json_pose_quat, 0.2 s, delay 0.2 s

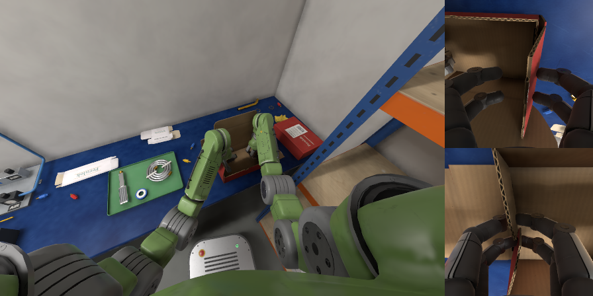R 546 -278 28, -4 -1 -100, -28 96 0, 0, tips 18 -11 148, 18 2 138, -18 6 139, -18 -8 140. L 481 -75 114, 24 -11 -97, -23 96 -16, 40, tips 18 28 131, 18 -28 131, -18 -28 131, -18 27 130. Base. Head -10 54. Camera 104 -12 752, 58 -10 -81, -17 -99 0
{"right": {"position": [0.546, -0.278, 0.028], "rotation": [0.022, 0.140, -0.990, 0.004], "gripper": 0.000, "thumb": [0.018, -0.011, 0.148], "index": [0.018, 0.002, 0.138], "middle": [-0.018, 0.006, 0.139], "ring": [-0.018, -0.008, 0.140]}, "left": {"position": [0.481, -0.075, 0.114], "rotation": [0.113, -0.126, 0.983, -0.068], "gripper": 0.040, "thumb": [0.018, 0.028, 0.131], "index": [0.018, -0.028, 0.131], "middle": [-0.018, -0.028, 0.131], "ring": [-0.018, 0.027, 0.130]}, "base": [0.000, 0.000, 0.000], "head": [-0.166, 0.940]}

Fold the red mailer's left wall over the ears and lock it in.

{"right": {"position": [0.545, -0.278, 0.030], "rotation": [0.027, 0.141, -0.990, 0.000], "thumb": [0.018, 0.008, 0.138], "index": [0.018, -0.013, 0.129], "middle": [-0.018, -0.004, 0.135], "ring": [-0.018, 0.004, 0.135]}, "left": {"position": [0.505, -0.120, 0.089], "rotation": [0.091, -0.135, 0.987, 0.011], "gripper": 0.039, "thumb": [0.018, 0.027, 0.130], "index": [0.018, -0.028, 0.130], "middle": [-0.018, -0.029, 0.131], "ring": [-0.018, 0.028, 0.131]}}
